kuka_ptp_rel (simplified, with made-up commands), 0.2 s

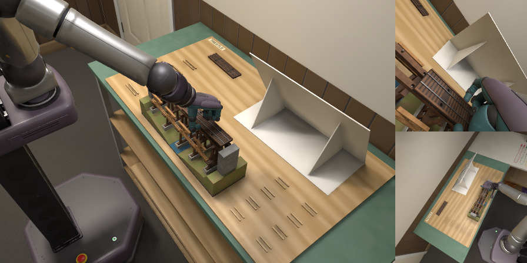R joints 84 34 37 101 12 20 -74, 421 -399 175, 0 -25 -97, 100 1 0, 25, tips 16 20 106, 16 74 107, 7 45 63, -10 43 56, -22 42 51. Torso joints 684. Base. Camera 32 -906 861, 39 55 -74, 82 -58 0

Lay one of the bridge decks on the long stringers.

PTP_REL {A1 0.11, A2 0.42, A3 0.06, A4 0.24, A5 -0.06, A6 -0.53, A7 -0.26}
GRIP(9.3)
